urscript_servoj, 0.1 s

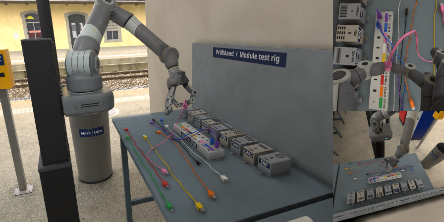R joints -65 48 -59 118 -153 -42 17, 533 8 197, 10 -49 -87, -99 2 -12, 9, tips 0 -19 156, 30 94 177, 0 14 160, -30 94 176. Torso joints 908. Base. Camera -35 -1163 554, 35 89 -28, 93 -38 -3
servoj([-1.1409, 0.8319, -1.0239, 2.0658, -2.6703, -0.7297, 0.2916])
rq_move(240)
set_thumb([0.000, -0.019, 0.156])
set_index([0.030, 0.094, 0.177])
set_middle([0.000, 0.014, 0.160])
set_ring([-0.030, 0.094, 0.176])
set_torso([0.908])
set_base([0.000, 0.000, 0.0000])

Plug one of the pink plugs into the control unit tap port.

servoj([-1.0340, 1.0317, -1.0365, 1.8997, -2.6816, -0.8703, 0.3405])
rq_move(255)
set_thumb([0.000, 0.001, 0.144])
set_index([0.030, 0.095, 0.176])
set_middle([0.000, -0.018, 0.136])
set_base([0.000, 0.000, -0.0002])
